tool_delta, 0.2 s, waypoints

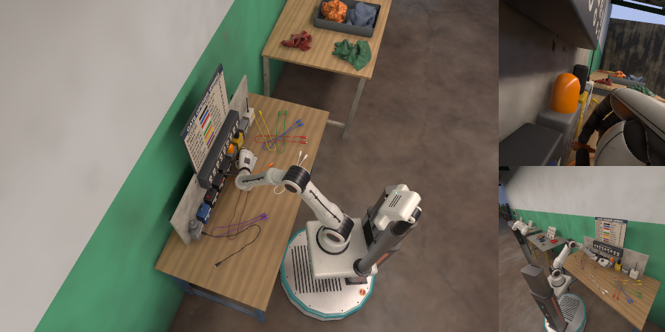R -163 1775 1081, -31 81 49, 36 -37 85, 0, tips 21 52 154, 26 80 157, 9 64 89, -15 62 79, -31 59 72. Base. Camera 1819, -5 87 50, 100 5 0

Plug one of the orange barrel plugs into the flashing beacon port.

R509500503500500500500t505516492i503483490m500500500r500500499l501500500 B500500500
